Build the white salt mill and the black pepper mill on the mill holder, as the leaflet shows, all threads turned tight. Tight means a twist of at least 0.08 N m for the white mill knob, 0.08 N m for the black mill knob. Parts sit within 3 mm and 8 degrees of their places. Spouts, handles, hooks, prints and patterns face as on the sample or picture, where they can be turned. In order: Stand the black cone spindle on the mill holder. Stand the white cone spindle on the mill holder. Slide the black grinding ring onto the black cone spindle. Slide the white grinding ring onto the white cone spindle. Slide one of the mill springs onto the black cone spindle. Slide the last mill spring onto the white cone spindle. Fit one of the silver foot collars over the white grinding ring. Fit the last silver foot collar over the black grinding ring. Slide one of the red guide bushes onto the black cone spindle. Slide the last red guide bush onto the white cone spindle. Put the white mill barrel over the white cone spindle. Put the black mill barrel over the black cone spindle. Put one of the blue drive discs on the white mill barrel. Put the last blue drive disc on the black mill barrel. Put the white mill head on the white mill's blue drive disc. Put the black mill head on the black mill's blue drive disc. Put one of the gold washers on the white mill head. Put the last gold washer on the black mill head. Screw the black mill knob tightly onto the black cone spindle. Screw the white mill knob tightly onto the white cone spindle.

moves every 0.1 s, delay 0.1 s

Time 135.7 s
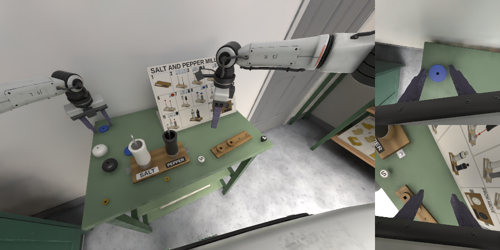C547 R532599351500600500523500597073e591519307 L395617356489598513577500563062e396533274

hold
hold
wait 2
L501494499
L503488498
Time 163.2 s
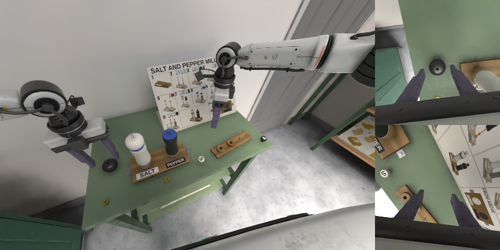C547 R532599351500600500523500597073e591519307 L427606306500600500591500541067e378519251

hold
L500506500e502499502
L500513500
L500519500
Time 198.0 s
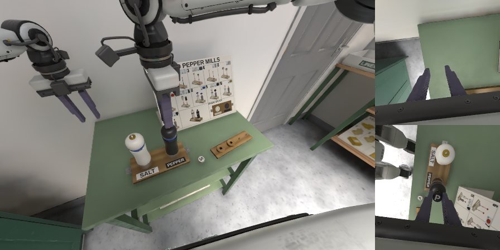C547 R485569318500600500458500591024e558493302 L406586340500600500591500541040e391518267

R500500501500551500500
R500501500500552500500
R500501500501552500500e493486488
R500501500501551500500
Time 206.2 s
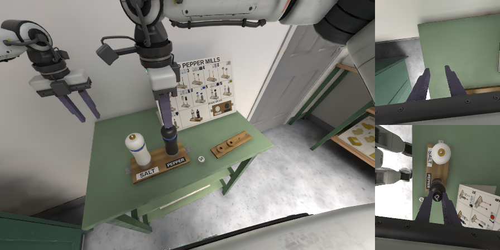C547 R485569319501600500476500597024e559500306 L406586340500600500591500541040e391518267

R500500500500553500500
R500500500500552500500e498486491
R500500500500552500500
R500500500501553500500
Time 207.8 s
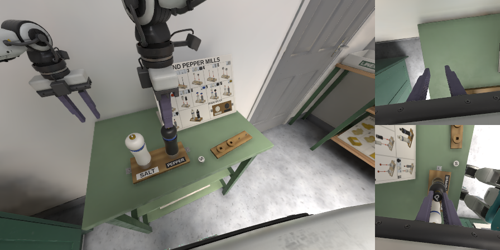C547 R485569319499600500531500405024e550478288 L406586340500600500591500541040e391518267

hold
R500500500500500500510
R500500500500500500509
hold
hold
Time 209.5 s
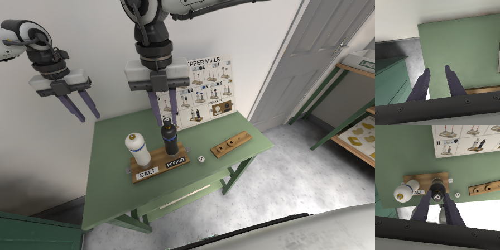C547 R485569318500600500597500526033e557489299 L406585340500600500591500541040e391517267

R500501500500447500500
R500500500500447500500e502510507
R500500500500448500500
R500500500500448500500
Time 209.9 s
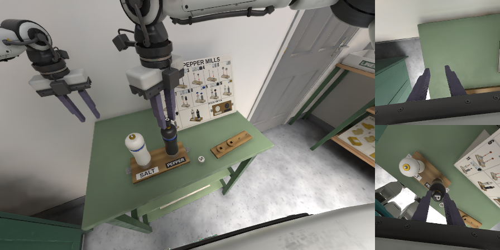C547 R485569319500600500556500583033e558495303 L406585340500600500591500541040e391517267

R500500500500447500500
R500500500500447500500
R500500500500447500500e501510505
R500500500500447500500
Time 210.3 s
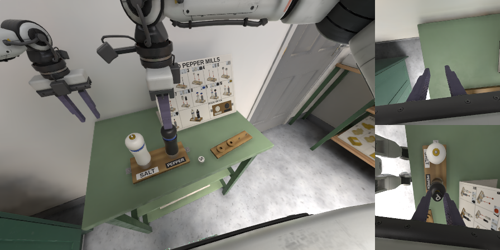C547 R485569319500600501469500595033e560501307 L406586340500600500591500541040e391517267

R500500500500448500500
R500500500500448499500
R500500500500447499500e499509504
R499500500500447500500
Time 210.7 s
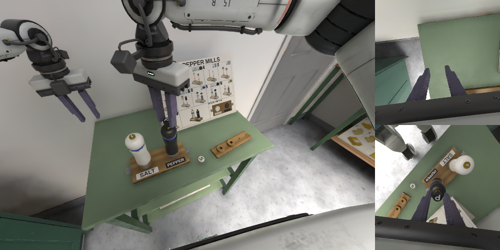C547 R485569319500600501410500544033e560506309 L406585340500600500591500541040e391517267

R500501500500447500500
R500500500500447500500
R500500500500449500500e499505502
R500500500500458500500
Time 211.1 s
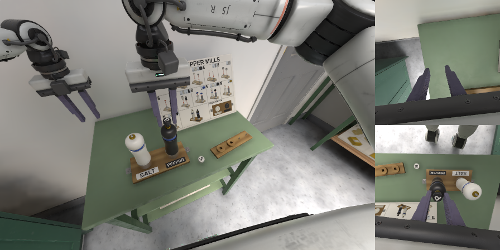C547 R485569319499600500407500464033e560511311 L406585340500600500591500541040e391517267

R500500500500468500500
R500500500500482499500
hold
R500500499500500500500
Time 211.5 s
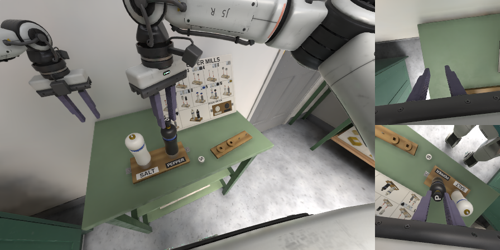C547 R485569319500600500434500425033e560512312 L406586340500600500591500541040e391517267

R500500500500501500485
hold
R500500500500500500500
hold
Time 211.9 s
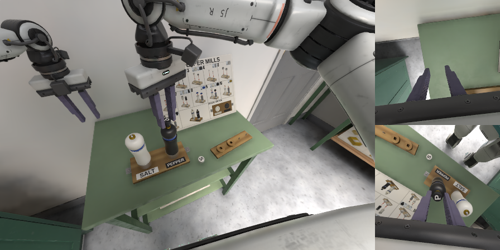C547 R485569319500600500434500425033e559512312 L406586340500600500591500541040e391517267

hold
hold
R500500500500500500494
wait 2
R500500500500512500500
R500500500500527500500
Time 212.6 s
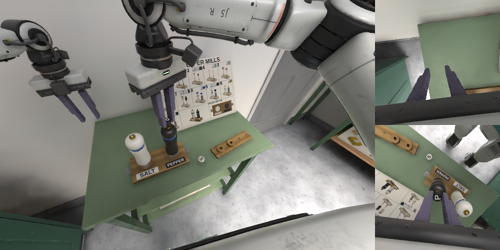C547 R485569319500600500435500424023e560512312 L406586340500600500591500541040e391517267

R500500500500539500500
R500500500500548500500
R500500500500552500500e501489496
R500500500500553500500
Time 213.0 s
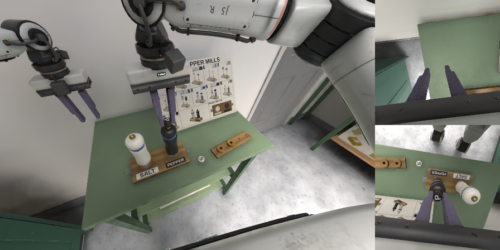C547 R485569319500600500404500471023e560510311 L406586340500600500591500541040e391517267

R500500500500553500500
R500500500500552500500
R500500500500552500500e500489495
R500500500500553500500
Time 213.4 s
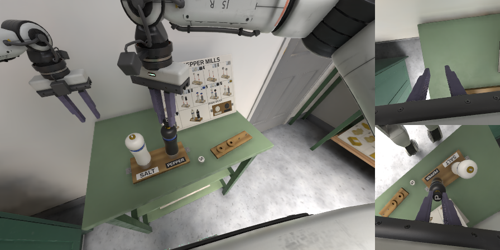C547 R485570319500600500408500540023e560506309 L406586340500600500591500541040e391518267

R500500500500553500500
R500500500500553500500
R500500500500553500500e499487493
R500500500501553500500
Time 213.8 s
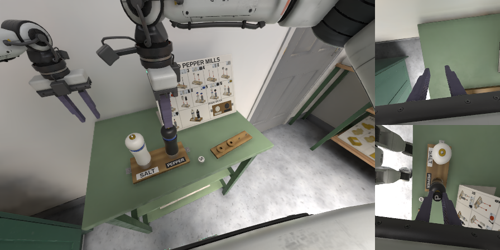C547 R485570319500600500475500597023e559501307 L406586340500600500591500541040e391518267

R500500499500553500500
R500500500500553500500
R500500500500553500500e496485491
R500500500500553500500
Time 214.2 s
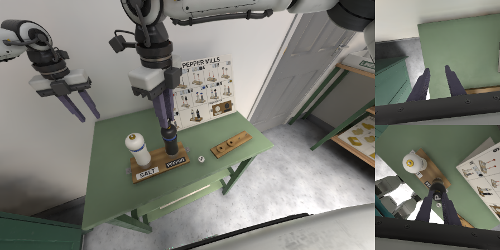C547 R485569318500600500553500585023e559496304 L406586340500600500591500541040e391518267

R500500500500552500500
R500500500500552500500
R500500500500553499500e493486488
R500500500500553499500
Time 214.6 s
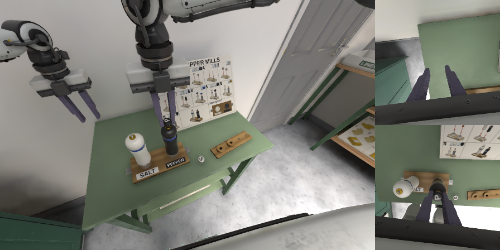C547 R485570318500600500598500520023e557490300 L406586340500600500591500541040e391518267

R500500500500553500500
R500500500500553500500
R500500500500552500500e490486485
R500500500500551500500
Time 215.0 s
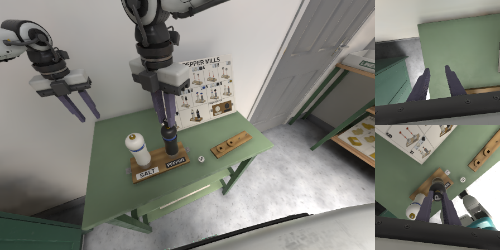C547 R485570318499600500582500443023e554484294 L406586340500600500591500541040e391518267

R500500500500543500500
R500500500500531499500
R500500500500517499500
R500500500500506500500
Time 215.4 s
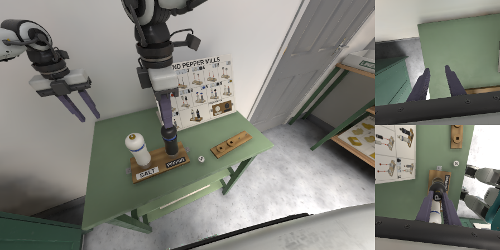C547 R485569319499600500535500407024e550479288 L406585340500600500591500541040e391517267

hold
hold
R500500500500499500510
R500500500500499500509
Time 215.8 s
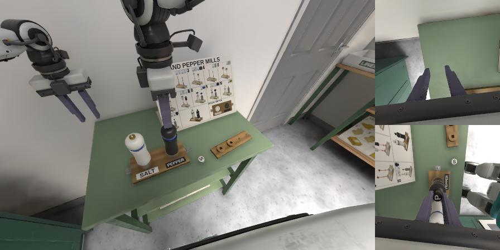C547 R485569319500600500526500403023e550478288 L406585340500600500591500541040e391517267

hold
hold
hold
hold
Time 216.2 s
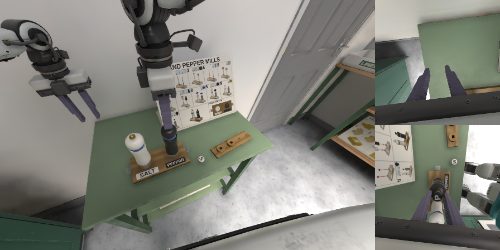C547 R485569319500600500527500404032e550479288 L406585340500600500591500541040e391517267

R500500500500494500500
R500500500500482500500
R500500500500468500500
R500500500500456500500
